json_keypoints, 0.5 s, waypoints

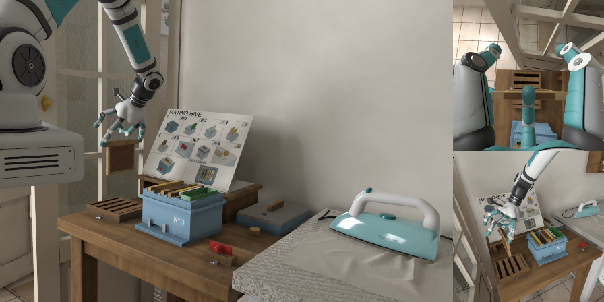R 471 494 1072, -18 55 -81, 77 -44 -47, 107, tips 0 -80 147, 76 -24 147, 51 67 147, 12 -16 109, -77 -26 147. Base. Camera -25 -698 1227, 63 76 -15, 77 -63 5
{"arm": {"points": [492.2, 427.8, 1169.3, 422.0, 522.1, 1101.4, 519.2, 466.2, 1041.9], "thumb": [0.0, -80.5, 146.8], "index": [75.7, -24.5, 146.6], "middle": [51.3, 67.0, 146.6], "ring": [11.6, -15.8, 109.0], "little": [-77.4, -26.5, 147.4]}, "base": [0.0, 0.0, 0.000]}

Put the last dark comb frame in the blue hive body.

{"arm": {"points": [565.2, 250.6, 1187.2, 505.4, 344.6, 1115.5, 588.9, 290.8, 1063.2], "thumb": [0.0, -81.0, 146.7], "index": [75.8, -24.5, 146.5], "middle": [41.4, 56.6, 149.7], "ring": [11.6, -15.9, 109.5], "little": [-64.2, -18.8, 150.4]}, "base": [0.0, 0.2, 0.000]}
